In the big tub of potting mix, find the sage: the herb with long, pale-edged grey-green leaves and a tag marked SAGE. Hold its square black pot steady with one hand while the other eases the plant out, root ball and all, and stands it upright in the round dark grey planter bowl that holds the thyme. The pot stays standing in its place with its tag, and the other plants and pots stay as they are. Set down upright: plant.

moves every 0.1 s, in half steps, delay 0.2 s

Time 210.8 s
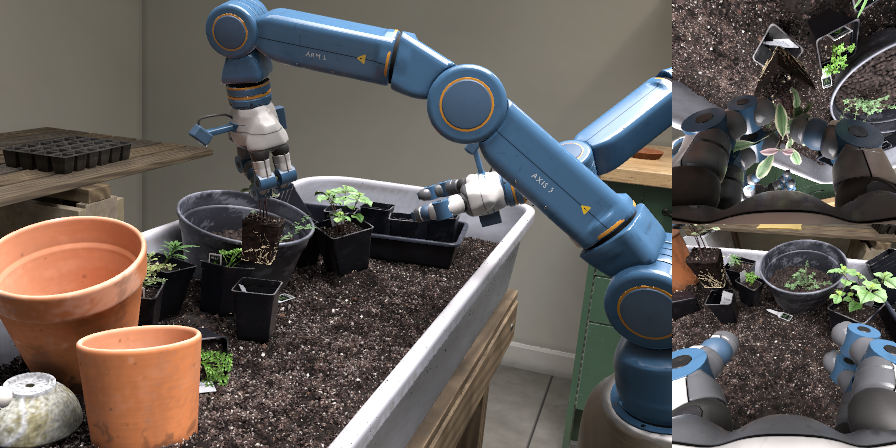C514 R542568555409535520523504597077t500449616i515549617m485549617e656512567 L477557525517597517447494585009t500516607i517484610m485485609e541523502

R570488574500500504500
R567488573
R562490568501500502500
R555490559501500502500
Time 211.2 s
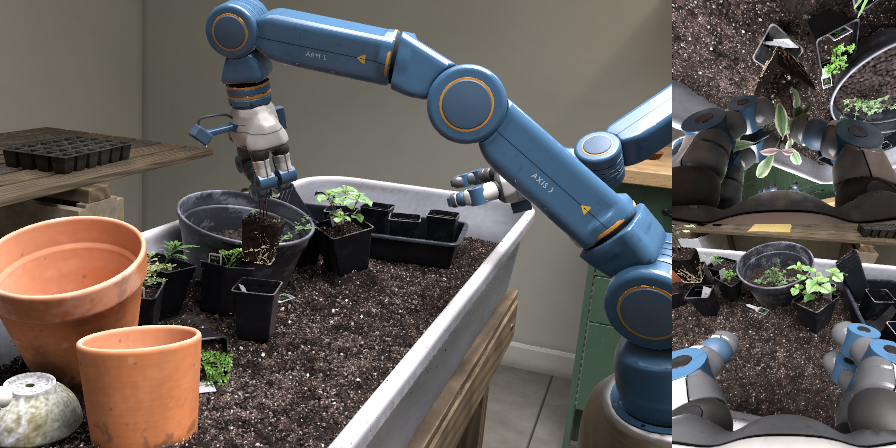C514 R557565572408533520523504597077t500449616i515549617m485549617e674510572 L477557525517597517447494585009t500516607i517484610m485485609e541523502

R543492545
R528494530
R514496513501500502500
R505498504
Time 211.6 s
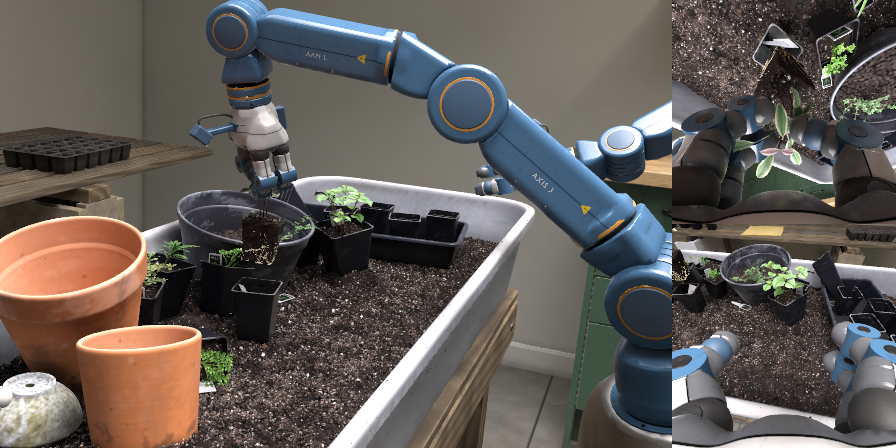C514 R568563584408532521523504597077t500449616i515549617m485549617e689511574 L477557525517597517447494585009t500516607i517484610m485485609e541523502

R500500500
hold
hold
R500498500
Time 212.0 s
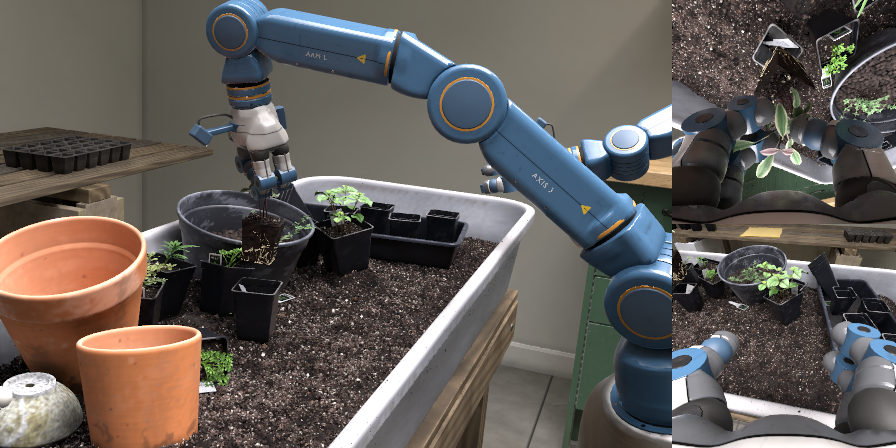C514 R571563587407531521523504597077t500449616i515549617m485549617e691512575 L477557525517597517447494585009t500516607i517484610m485485609e541523502

R500494500 Le503492501
R500488500e500488500 Le504484500
R502484499e500484500 L502500499e504478500
R502482499e500480500 Le504474500
R500478500e498476501 Le504470498
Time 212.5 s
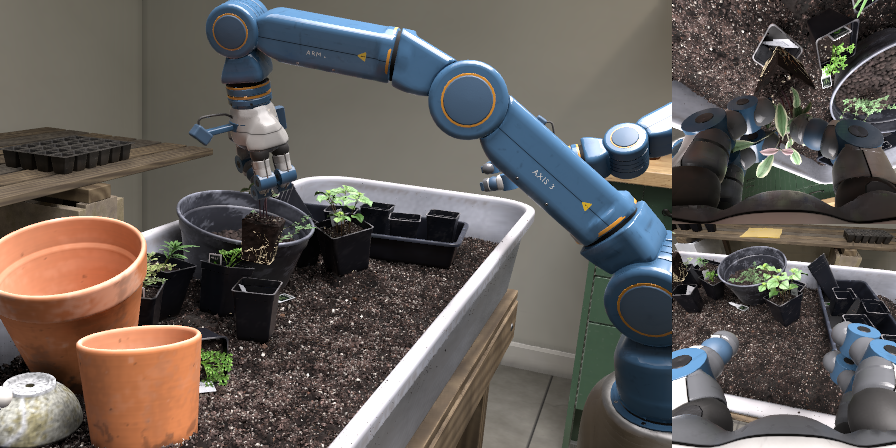C514 R571562587407531521523504597077t500449616i515549617m485549617e691511575 L477557525517597517447494585009t500516607i517484610m485485609e542521502

R499472498e498474501 Le504468498
R501470497e501470502 Le504466500
R502468499e500468500 Le504462500
R500464500e498464501 Le502460499
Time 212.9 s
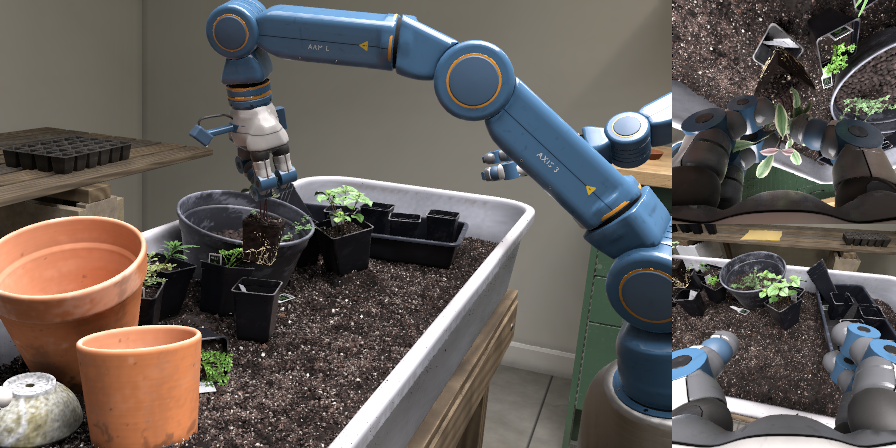C514 R571557587407531521523504597077t500449616i515549617m485549617e691506575 L477557525517597517447494585009t500516607i517484610m485485609e543515502

R500462500e498462501 L500500500e502460499
R500460500e500460500 Le500460500
R502458499e500460500 Le499462503
R502456499e502458499 Le499462503
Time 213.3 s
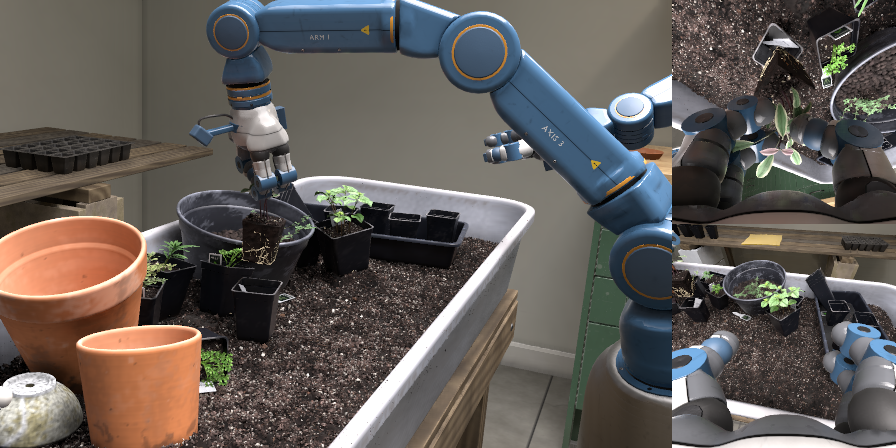C514 R571549587407531521523504597077t500449616i515549617m485549617e691498575 L477557525517597517447494585009t500516607i517484610m485485609e544506501

R500456500e501458497 Le498462501
R500456500e501458497 Le496464502
R499456498e501458497 Le496466502
R500456500e501460497 Le496466502
